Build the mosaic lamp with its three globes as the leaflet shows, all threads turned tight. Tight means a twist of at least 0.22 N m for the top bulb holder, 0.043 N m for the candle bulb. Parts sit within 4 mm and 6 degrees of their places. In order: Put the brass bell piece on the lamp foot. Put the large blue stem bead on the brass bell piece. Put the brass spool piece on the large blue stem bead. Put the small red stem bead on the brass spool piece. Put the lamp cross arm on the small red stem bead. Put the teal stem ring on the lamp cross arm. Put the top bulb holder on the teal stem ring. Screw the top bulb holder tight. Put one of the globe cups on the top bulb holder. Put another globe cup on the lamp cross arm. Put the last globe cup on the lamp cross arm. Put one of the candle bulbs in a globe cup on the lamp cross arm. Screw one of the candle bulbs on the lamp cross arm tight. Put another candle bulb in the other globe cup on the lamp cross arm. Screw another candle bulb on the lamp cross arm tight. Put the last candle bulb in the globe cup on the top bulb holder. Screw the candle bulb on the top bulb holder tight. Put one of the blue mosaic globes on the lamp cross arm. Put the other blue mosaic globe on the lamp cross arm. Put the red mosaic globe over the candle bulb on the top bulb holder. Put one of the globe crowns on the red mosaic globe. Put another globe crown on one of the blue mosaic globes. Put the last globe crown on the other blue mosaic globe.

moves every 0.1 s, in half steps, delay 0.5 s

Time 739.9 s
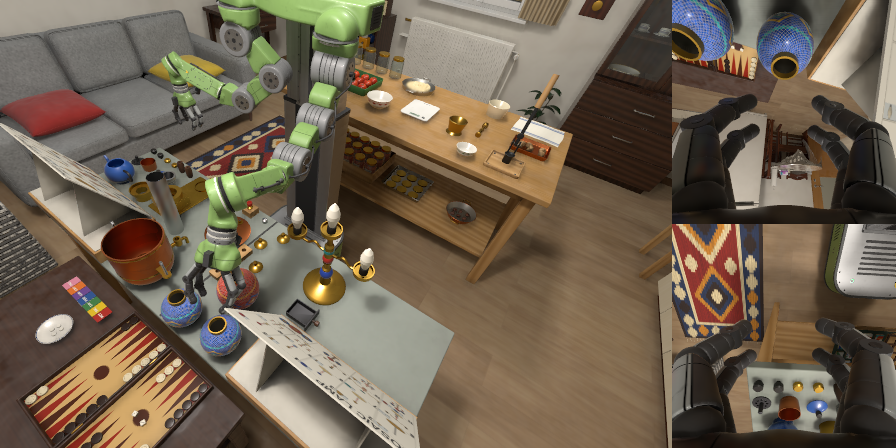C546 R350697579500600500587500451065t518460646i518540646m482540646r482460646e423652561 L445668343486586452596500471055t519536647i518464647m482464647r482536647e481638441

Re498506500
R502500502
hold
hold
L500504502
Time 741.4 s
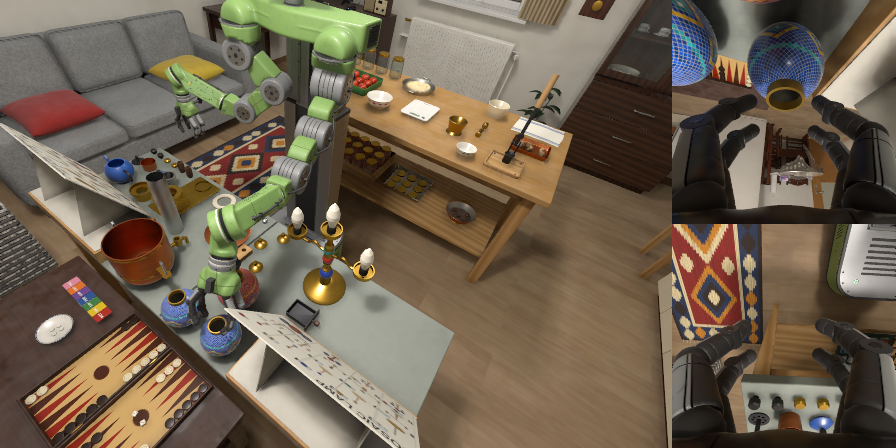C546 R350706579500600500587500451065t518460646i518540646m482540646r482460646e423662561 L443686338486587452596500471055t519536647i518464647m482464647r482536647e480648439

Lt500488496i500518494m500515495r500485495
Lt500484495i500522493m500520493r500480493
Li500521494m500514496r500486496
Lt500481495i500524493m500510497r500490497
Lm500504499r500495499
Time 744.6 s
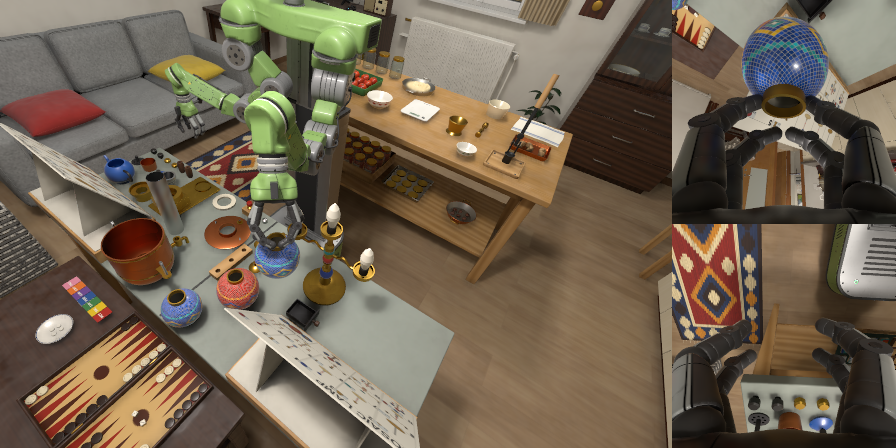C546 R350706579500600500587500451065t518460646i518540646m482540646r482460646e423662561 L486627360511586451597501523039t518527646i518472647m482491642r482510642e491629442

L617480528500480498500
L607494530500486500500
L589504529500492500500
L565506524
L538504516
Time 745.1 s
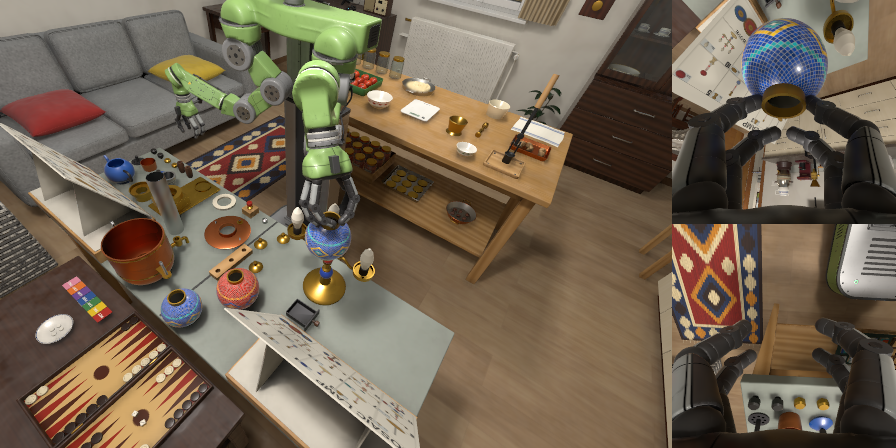C546 R350706579500600500587500451065t518460646i518540646m482540646r482460646e423662561 L516615365523587455589500546039t519527647i518472647m482490642r482511643e504618444

hold
hold
hold
hold
hold
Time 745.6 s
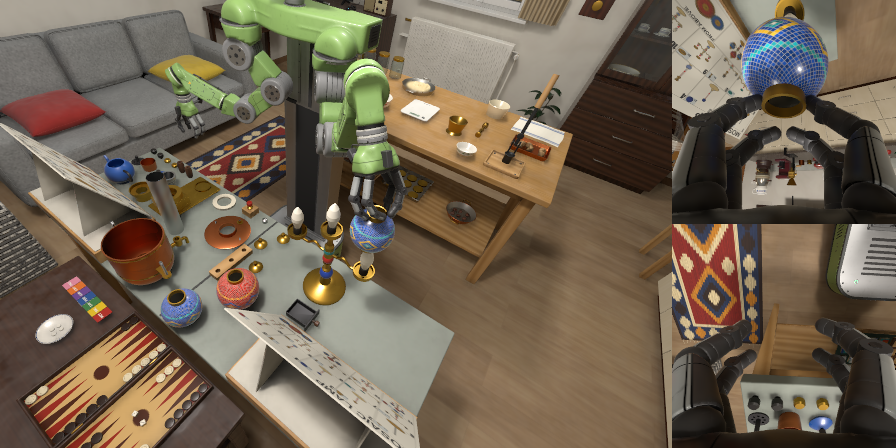C546 R351706579500600500587500450065t518460646i518540646m482540646r482460646e423662561 L536615371525587457586501552039t519527647i518472647m482490642r482511643e513619447

L501508504
L499520504498500500500
L499530504e497528510
L500532502e496524514
L500540502e496526516
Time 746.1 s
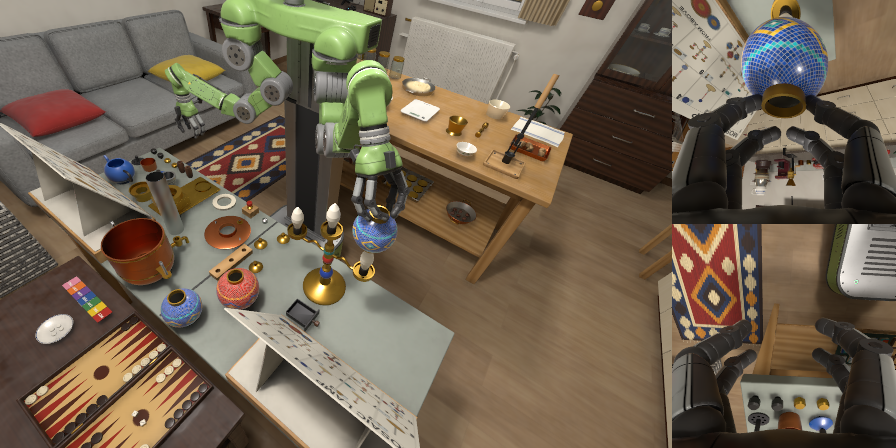C546 R350706579500600500587500451065t518460646i518540646m482540646r482460646e423662561 L537616371526587457586500552039t519527647i518472647m482490642r482511643e514620447

Re500500500 L499550504e496538516
L499554504
L499554504
L500542502e496530514
Re500496500 L500532502e497522510
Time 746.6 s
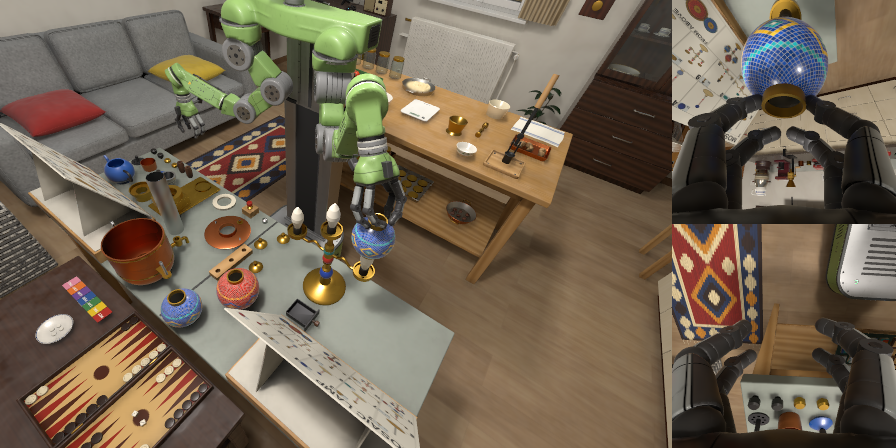C546 R350706579500600500587500451065t518460646i518540646m482540646r482460646e423662561 L537623371526586456586500552039t519527647i518472647m482490642r482511643e514625449

L499522504
L499520504
L500508502
hold
hold
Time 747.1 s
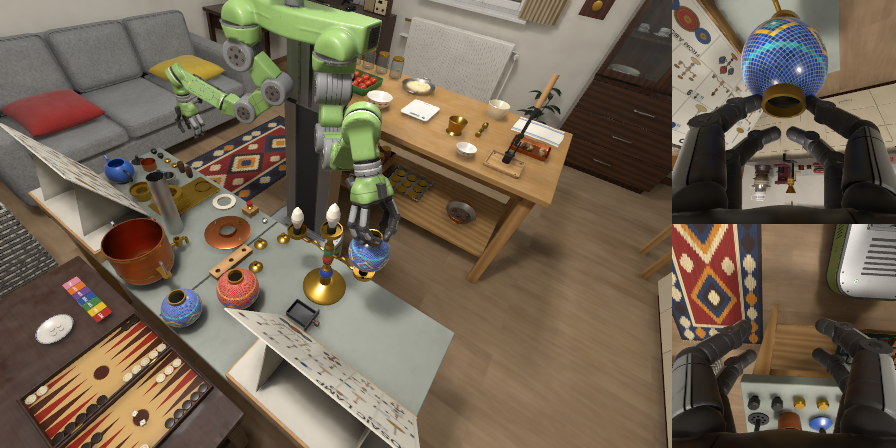C546 R351706579500600500587500451065t518460646i518540646m482540646r482460646e423662561 L537636371526586456586501552039t519527647i518472647m482490642r482511643e513635453

hold
L499504504
L499512504
L500518502
L500514502
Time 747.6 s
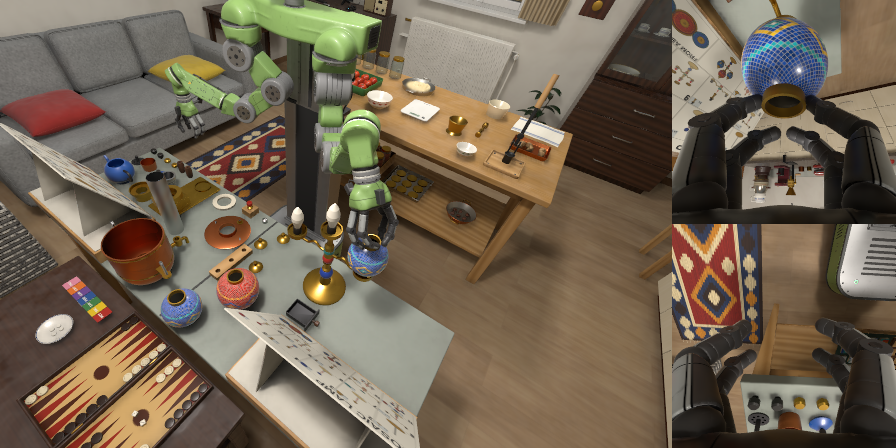C546 R351706579500600500587500451065t518460646i518540646m482540646r482460646e423662561 L537640371526586456586501552039t519527647i518472647m482490642r482511643e513639453

L500506502
hold
L500498502
hold
Lt500491498i500514497m500499500
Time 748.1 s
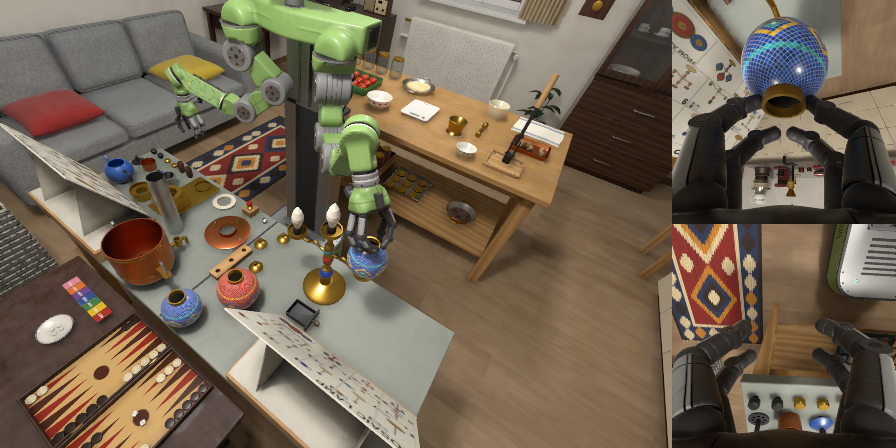C546 R350706579500600500587500451065t518460646i518540646m482540646r482460646e423662561 L537643371526586456586500552039t519527647i518472647m482490642r482511643e513641454

L499498504t500497499i500505499m500499500
Lt500501500i500499500
Lt500501500i500499500m500499500r500502500
Lt500502500i500498500m500498500r500503500
Lt500502500i500498500m500497500r500503500
L499494504t500502500
L495482509t500507500i500493500m500486503r500514503
L488468514i500493500m500481504r500519504
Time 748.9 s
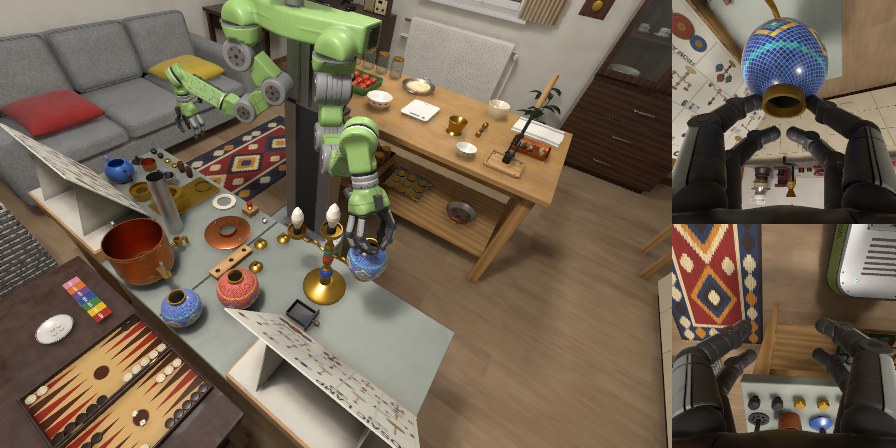C546 R350706579500600500587500451065t518460646i518540646m482540646r482460646e423662561 L537643371526586456586500552042t519529647i518470647m482489642r482511643e513642454

L472460514500504498500t500504500i500495500m500482503r500518503
L452458509500510498500i500499500m500489502r500511501
L421460498500518500500i500501500m500494501r500506500
L397468489500524502500
L381486482500530500500m500498500
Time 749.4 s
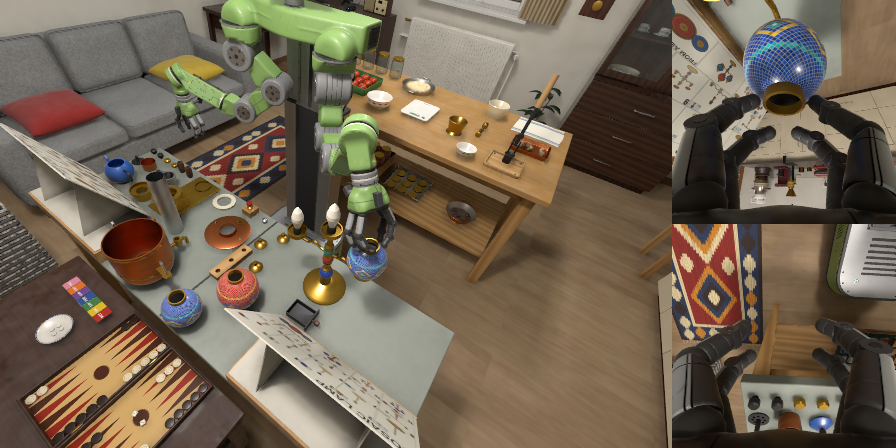C546 R351706579500600500587500451065t518460646i518540646m482540646r482460646e423662561 L536641372526586456586501552052t519534647i518466647m482480644r482520644e513641454

L377504482500534500500
L375522483500536500500
L379534486500540502500
L380544488500542502500
L382550488500542502500
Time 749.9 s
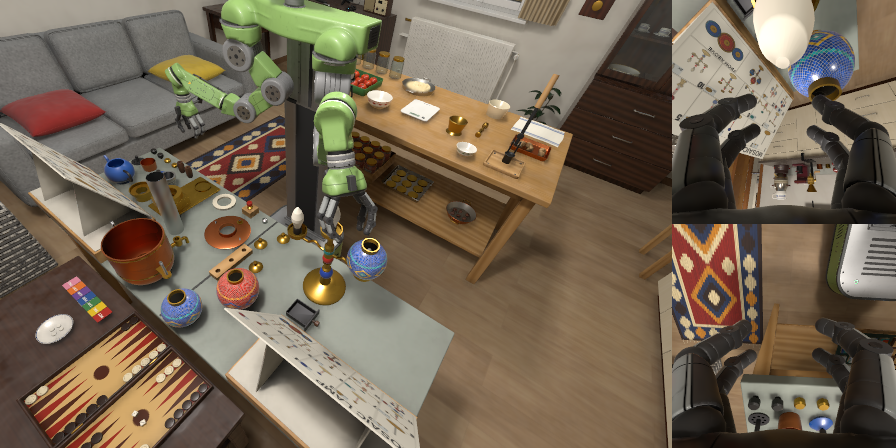C546 R350706579500600500587500451065t518460646i518540646m482540646r482460646e423662561 L517632371520586453592500539057t519536647i518464647m482465647r482535646e506634454

L384556489500542502500e467530503
L386558489500542502500
L388562491500540502500
L388562491500538502500
L388562493500536502500
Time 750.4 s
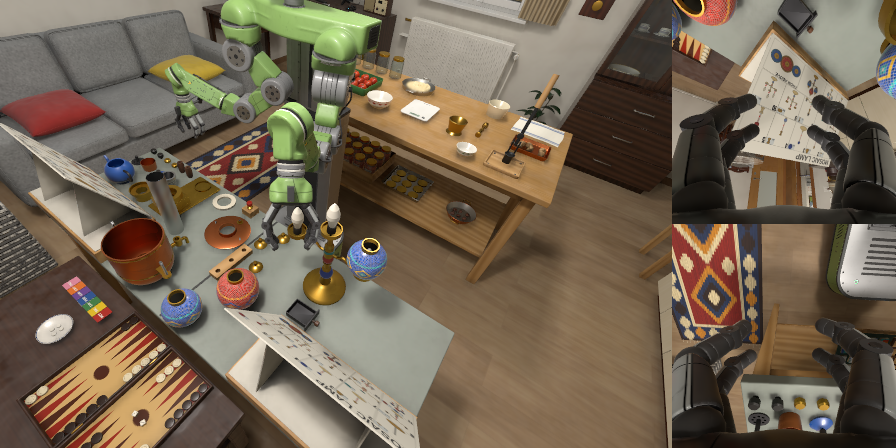C546 R350706579500600500587500451065t518460646i518540646m482540646r482460646e423662561 L481642366502587450600499502056t519536647i518464647m482464647r482535646e493640452

L388560493498534502500
L388560493498528502500
L388562493498524502500
L394558494
L401552497
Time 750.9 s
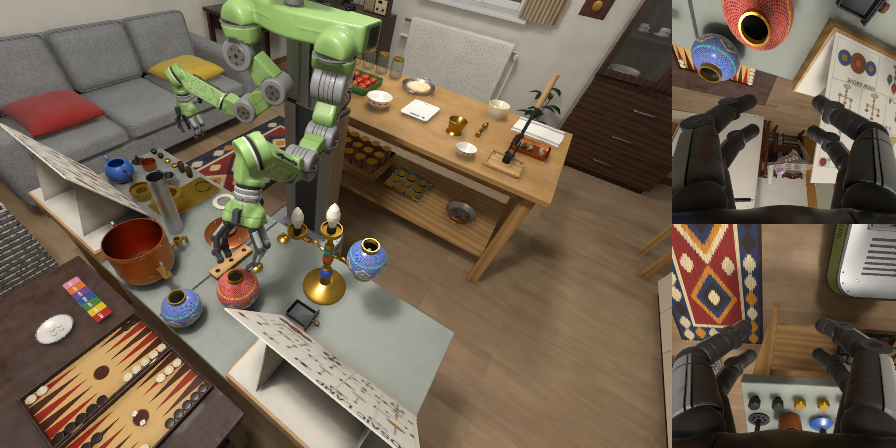C546 R350706579500600500587500451065t518460646i518540646m482540646r482460646e423661561 L450658363484587454595500467056t519536647i518464647m482464647r482535646e484646451

L423540499
L450528499
L478512499
L496502499500500502500
hold
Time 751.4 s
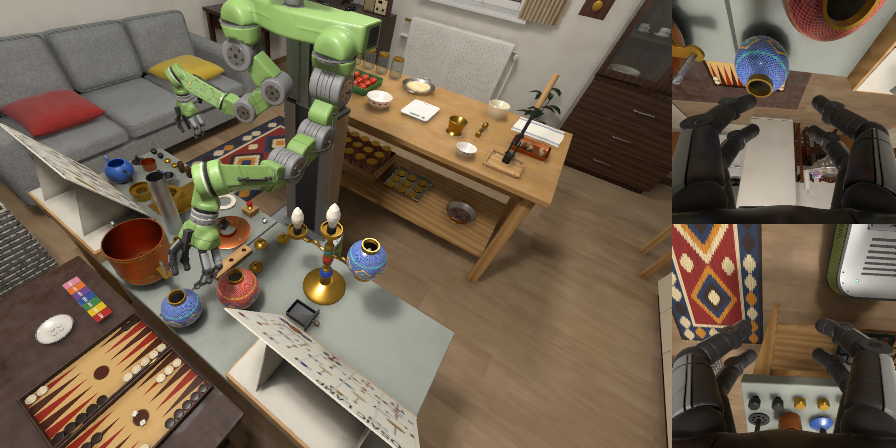C546 R350706579500600500587500451065t518460646i518540646m482540646r482460646e423661561 L424672361477587457588499452056t519536647i518464647m482464647r482535646e475648450

hold
hold
hold
hold
L504500499
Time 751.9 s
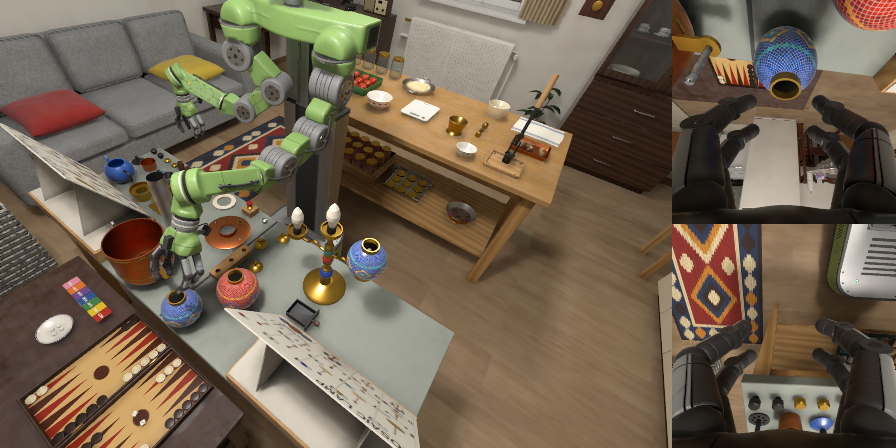C546 R350706579500600500587500451065t518460646i518540646m482540646r482460646e423661561 L414677361477587456588500452056t519536647i518464647m482464647r482535646e469647449

hold
L502498500
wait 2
L497514493
L492530487
L489542482500502502500
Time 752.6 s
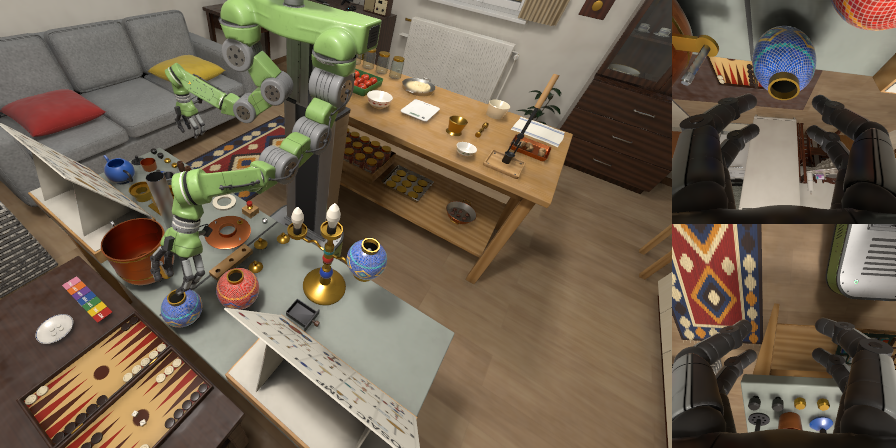C546 R350706579500600500587500451065t518460646i518540646m482540646r482460646e423661561 L415677360476587456588500452056t519536647i518464647m482464647r482535646e470647449

L489540480
L492536483
L494526487t499497500i500503500m500503500r500498501
L497514493t499491500i500509500m500508500r500492501
Lt500488500i500512500m500512500r500488500
L502500500t500497499i500505499m500504499r500496499
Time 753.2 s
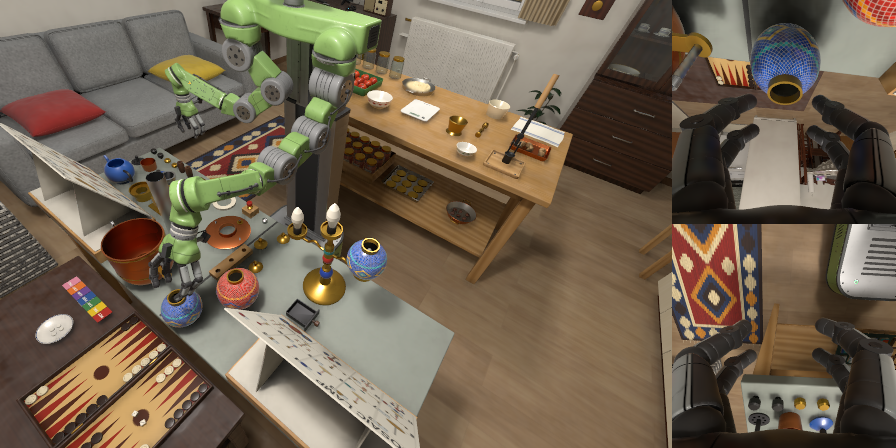C546 R350706579500600500587500451065t518460646i518540646m482540646r482460646e423661561 L413683358476587456588500452056t519536647i518464647m482464647r482535646e469647448

Lt500494498i500510497m500510498r500491497
Lt500488496i500518494m500516495r500484495
Lt500484495i500522493m500520494r500480494
Lm500514495r500486495
Lt500481495i500525493m500510497r500490497
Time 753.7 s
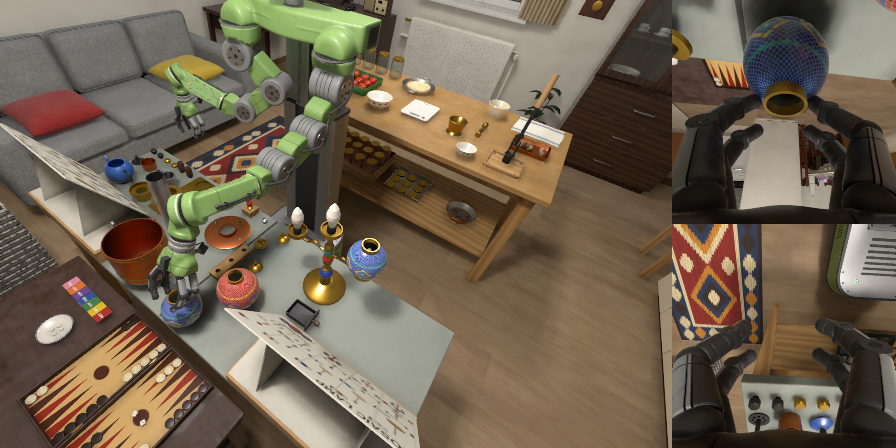C546 R350706579500600500587500451065t518460646i518540646m482540646r482460646e423661561 L411689355476587456587500451042t518529647i518471647m482471647r482529647e468647446

Lm500505499r500495499
Lr500497500
L501498504
Lt500484495i500523493m500499500r500501500
Lt500486496i500520494m500497501r500503501
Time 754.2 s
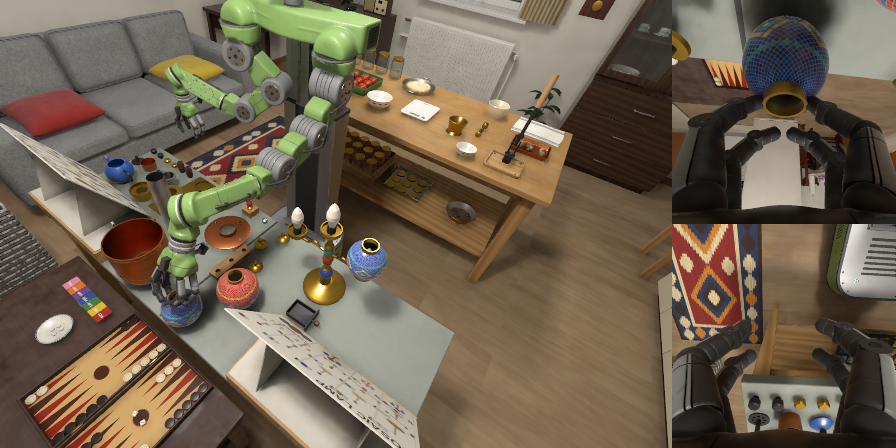C546 R350706579500600500587500451065t518460646i518540646m482540646r482460646e423661561 L411689354475587456587500451039t518528646i518473646m482491641r482509641e468647446

Lt500487497i500518495m500496502r500504502
Lt500488497i500517495m500496502r500504502
Lm500497501
L504488503
L505472507
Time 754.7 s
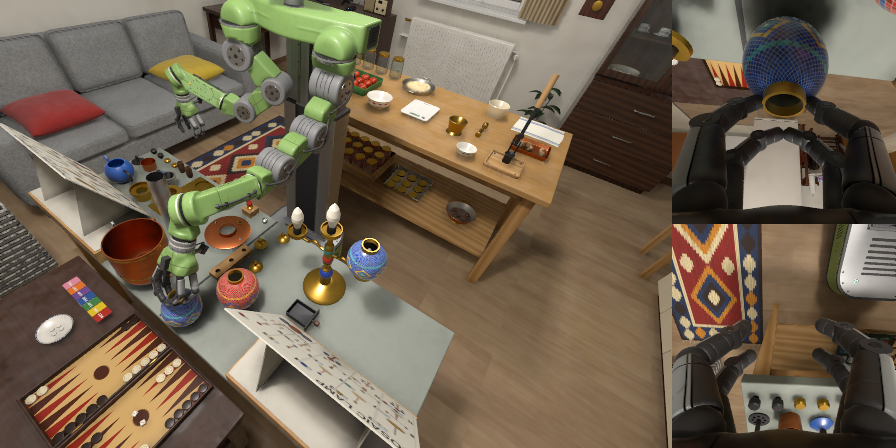C546 R350706579500600500587500451065t518460646i518540646m482540646r482460646e423661561 L411689355475586456587500451039t518527647i518472647m482493641r482507641e468647446

L514448512t500487496
L529426525t500486496i500518495m500501499r500499499
L546406533500496500500i500519494m500502499r500498499
L557394539500490500500m500502499
L564392542500482498500t500485496i500520494r500498499
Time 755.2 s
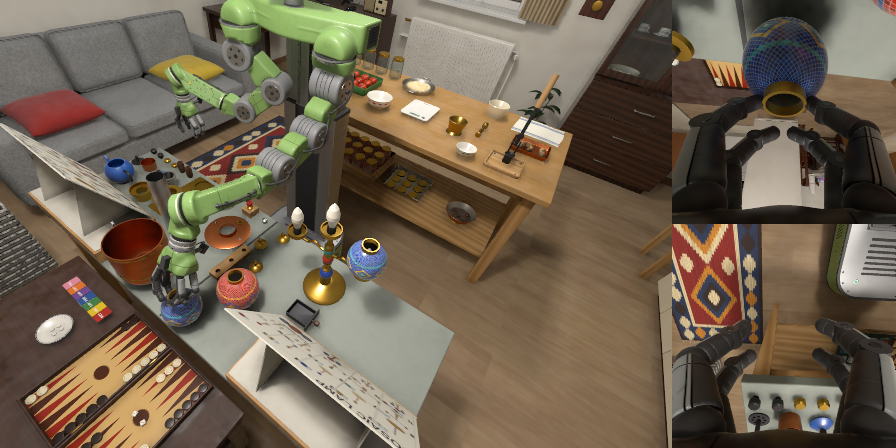C546 R350706579500600500587500451065t518460646i518540646m482540646r482460646e423661561 L411688355475587456587500451039t518528647i518472647m482488643r482511643e468647446

L568396547502476498500
L568400547502476498500t500486496
L568408545502484498500i500519494r500501500
L559424537502490498500
L544444527
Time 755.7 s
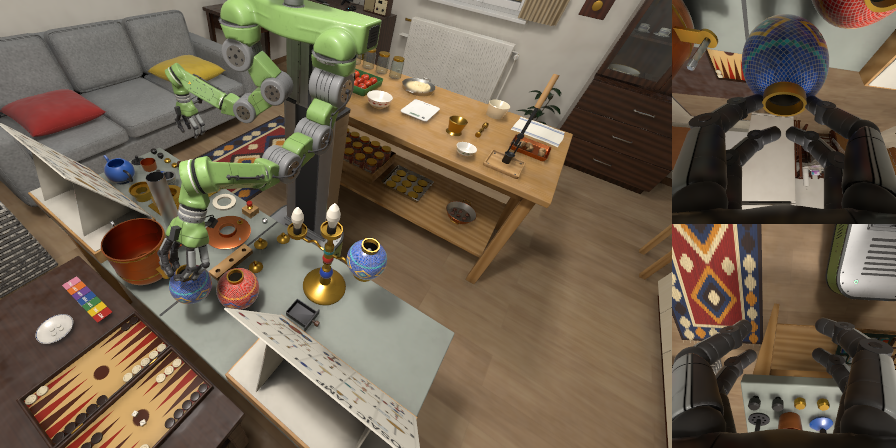C546 R350706579500600500587500450065t518460646i518540646m482540646r482460646e423661561 L421667362477586454590500455039t518528647i518473647m482490642r482510642e472647450

L528466516
L513484508
L504494503
hold
hold
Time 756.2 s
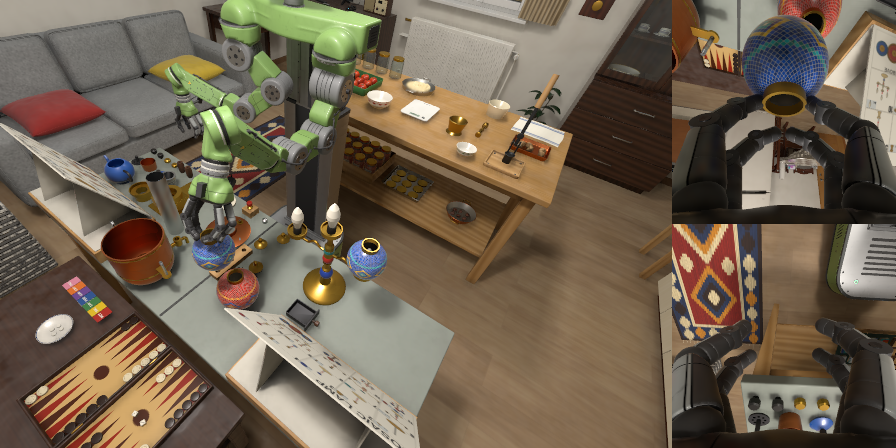C546 R350706579500600500587500451065t518460646i518540646m482540646r482460646e423661561 L437644373484586452595500469039t518527647i518472647m482490642r482510642e476641454

B496500500
B485500499
B470501498
B456501498
B445502498
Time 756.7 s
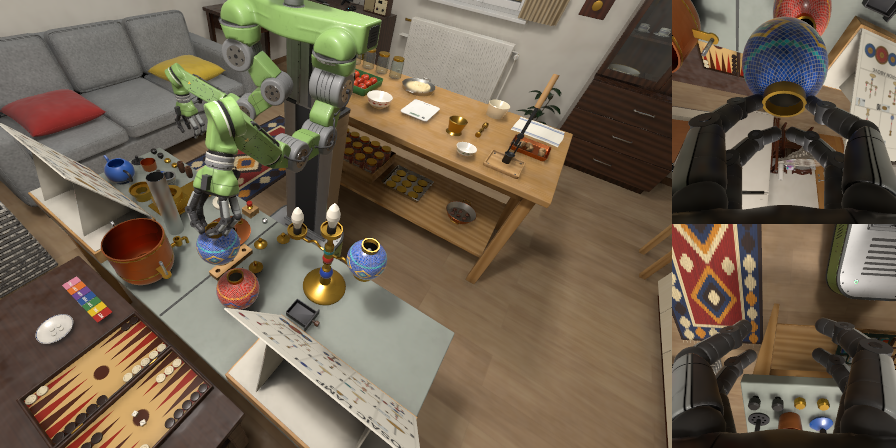C546 R350706579500600500587500451065t518460646i518540646m482540646r482460646e423661561 L440642374485587452595500469039t518527647i518472647m482490642r482510642e477639454

B440502497
B441502497
B448501498
B458501498
B472501498
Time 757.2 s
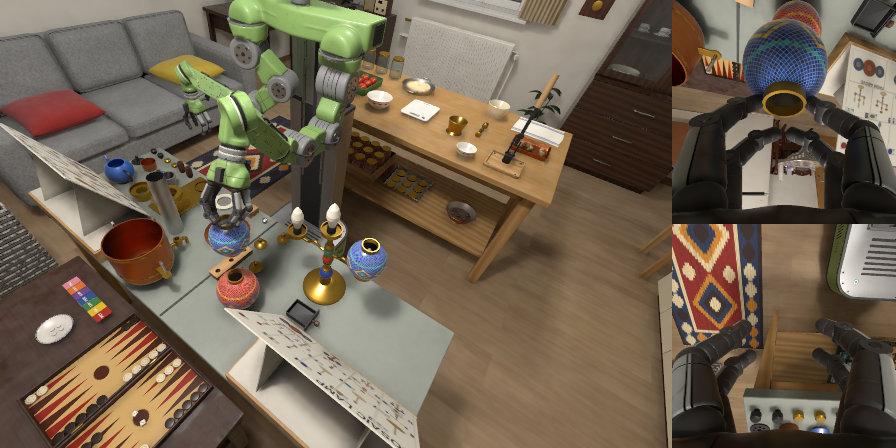C546 R358706590500600500587500450065t518460646i518540646m482540646r482460646e430661570 L446642385485587453595500469039t518527647i518472647m482490642r482510642e484639463

hold
hold
hold
hold
hold
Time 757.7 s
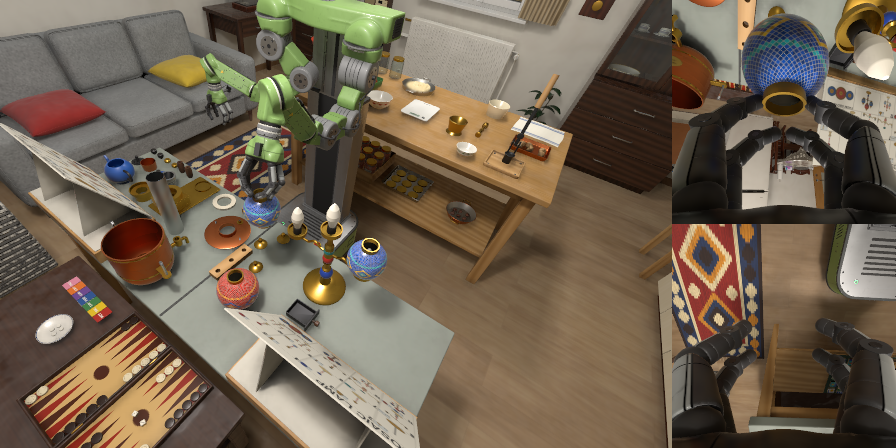C546 R375706614500600500586500449065t518460646i518540646m482540646r482460646e446662593 L462641408484586452595500468039t518527647i518472647m482490642r482510642e499639486

hold
hold
hold
hold
hold
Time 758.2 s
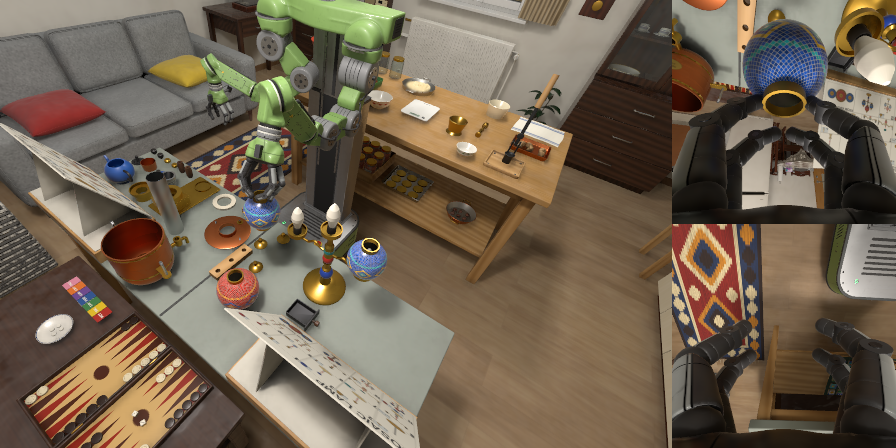C546 R375706614500600500586500449065t518460646i518540646m482540646r482460646e448662596 L461643408484587453595500468039t518527647i518472647m482490642r482510642e500639488

hold
L508482503
L512466502
L520440499500492500500
L533418497500484500500
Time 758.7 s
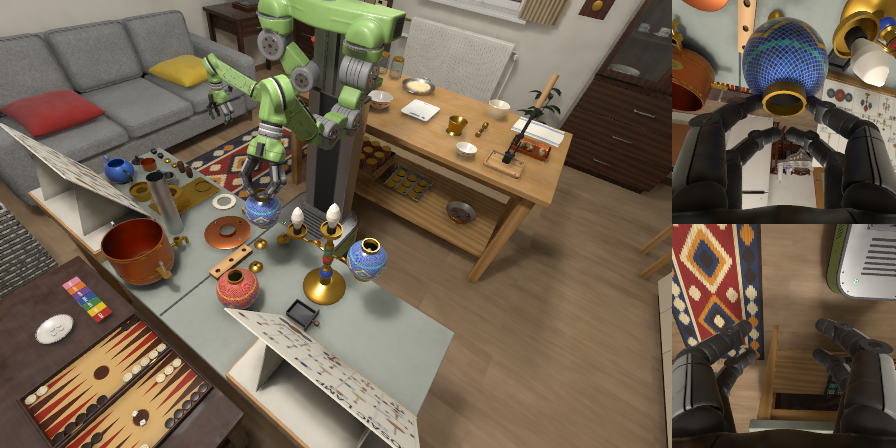C546 R375706615500600500586500449065t518460646i518540646m482540646r482460646e448661596 L462642408484587453595500468039t518527647i518472647m482490642r482510642e501639488

L552400494500472500500
L568402492500462500500
L576424489500462500500
L577452485500470500500
Re500502500 L565480483500480500500e530466504
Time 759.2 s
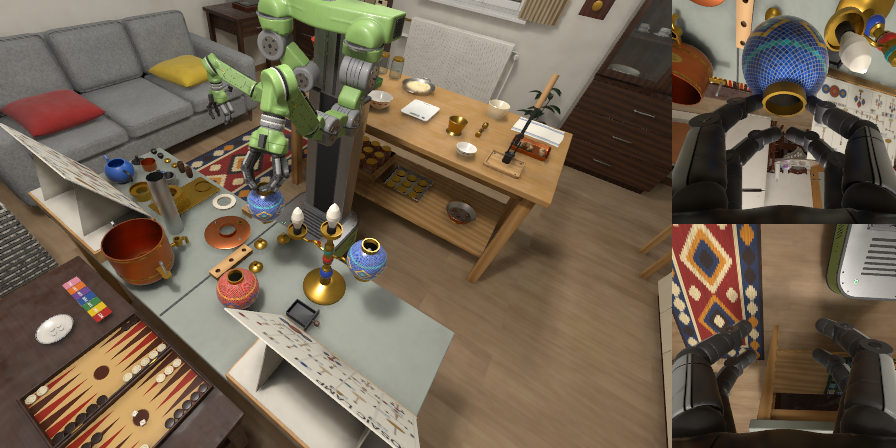C546 R375706615500600500586500449065t518460646i518540646m482540646r482460646e448661596 L465633408486587452596500471039t518527647i518472647m482490642r482510642e501634487

L551494485500490500500
L529500492
hold
hold
hold
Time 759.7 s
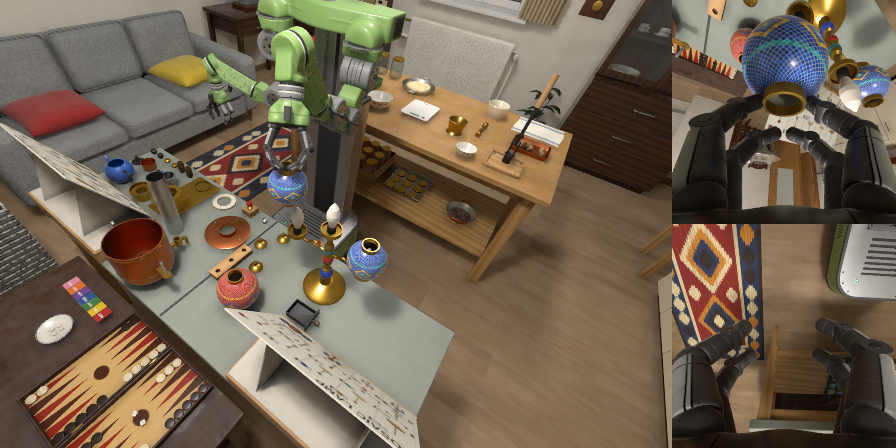C546 R375706615500600500586500449065t518460646i518540646m482540646r482460646e448661596 L482615405499587450600500499039t518527647i518472647m482490642r482510642e504617484

hold
L504510503
L504522503
L502530502
L502530502
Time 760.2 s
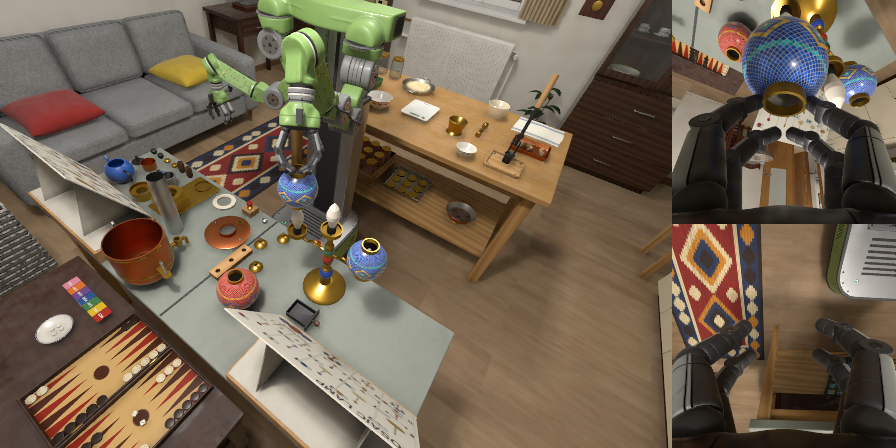C546 R375706615500600500586500449065t518460646i518540646m482540646r482460646e448662596 L487615403501587450600500502039t518527647i518472647m482490642r482510642e508615485

L502540502
L502552502
L499558504
L502554502
L502544502
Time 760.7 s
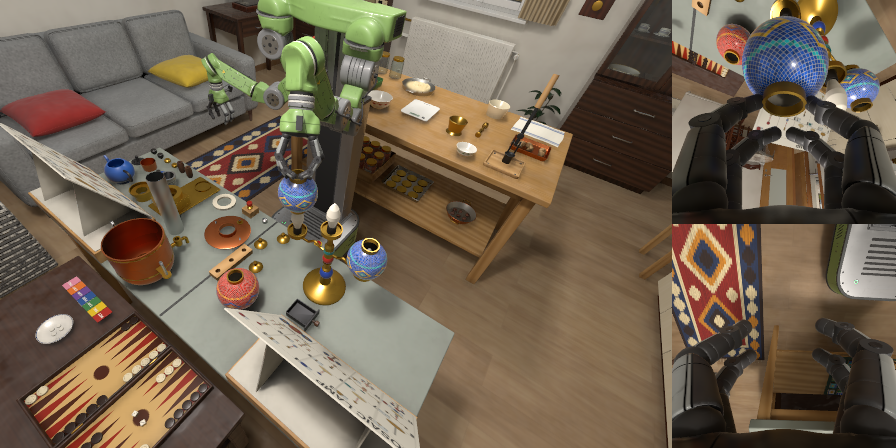C546 R375706615500600500586500449065t518460646i518540646m482540646r482460646e448662596 L488620403501587450600500502039t518527647i518472647m482490642r482510642e508619485

L502532502
L502524502
L502518502
L502510502
hold
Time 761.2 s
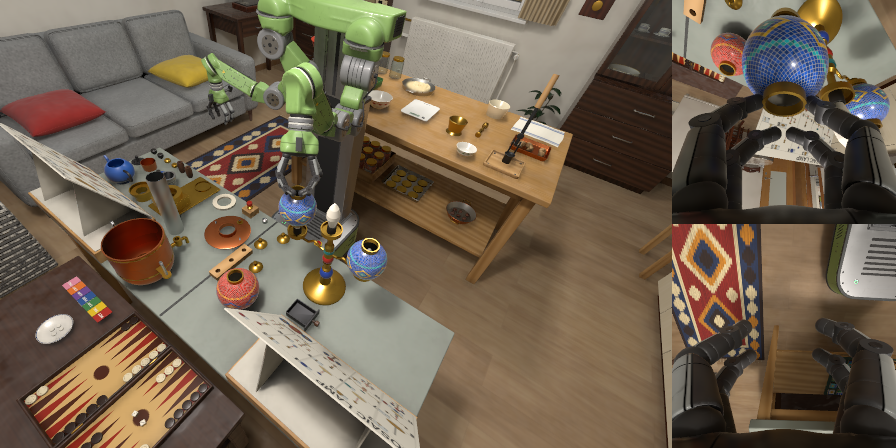C546 R375706615500600500586500449065t518460646i518540646m482540646r482460646e448662596 L488634403501587450600500502039t518527647i518472647m482490642r482510642e509630487

hold
hold
hold
L500500502
L500506502
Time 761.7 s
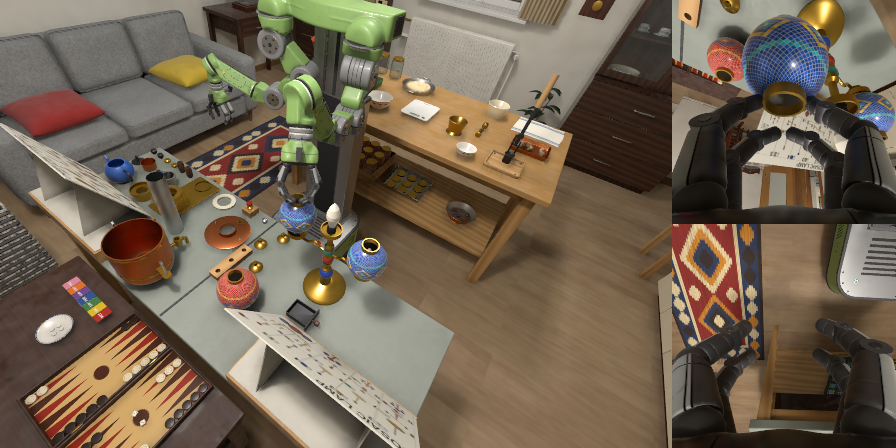C546 R375706615500600500586500449065t518460646i518540646m482540646r482460646e448662596 L488639403501587450600500502039t518527647i518472647m482490642r482510642e509635488

L499512504
L501514504
L502512502
L504506503
hold
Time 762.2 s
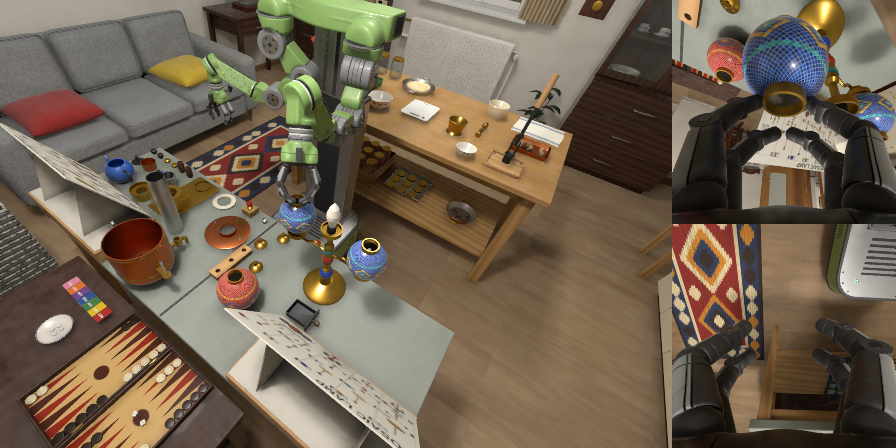C546 R375706615500600500586500449065t518460646i518540646m482540646r482460646e448662596 L488640403501587450600500502039t518527647i518472647m482490642r482510642e509636488

L502498502
hold
hold
hold
hold
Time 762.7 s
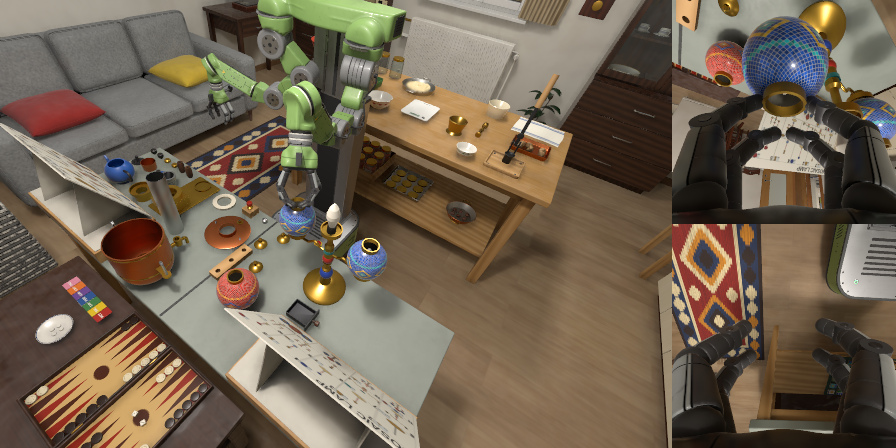C546 R375706615500600500586500449065t518460646i518540646m482540646r482460646e448662596 L488643403501587450600500502039t518527647i518472647m482490642r482510642e510638489

L502500502
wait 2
Lt500489497i501515496r500499500
Lt500496499i500505499r500499500
L500498502t500501500i500499500m500499500r500501500
Lt500501500i500499500m500498500r500502500
Lt500502500i500499500m500497500r500503500
L502498502t500499500i500501500m500499500r500501500
L501492506t500503500i500497500m500497501r500504501
L501484508t500509500i500492500m500483503r500517503
L499476506t500510500i500491500m500480504r500520504
L496474499t500504499i500495499m500482503r500518503
L486470484t500499500i500499500m500489502r500511502
L474468470i500501500
